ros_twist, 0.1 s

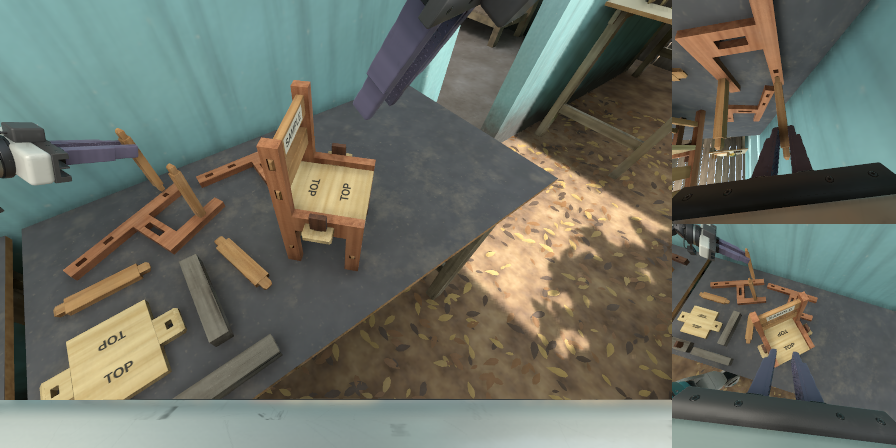R 422 -45 364, 33 32 -89, 70 -72 -1, 28. L 585 413 162, 73 -43 -53, 51 86 0, 16. Base. Head 0 54. Camera 143 0 524, 58 0 -81, 0 -100 0

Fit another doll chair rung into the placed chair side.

right_twist: {linear: {x: 0.000, y: 0.000, z: 0.000}, angular: {x: 0.00, y: 0.00, z: 0.00}}
right_gripper: {position: 0.028}
left_twist: {linear: {x: 0.000, y: 0.001, z: -0.026}, angular: {x: -0.04, y: 0.00, z: 0.00}}
left_gripper: {position: 0.000}
cmd_vel: {linear: {x: 0.000, y: 0.000}, angular: {z: 0.00}}
head: {pan: 0.00, tilt: 0.00}
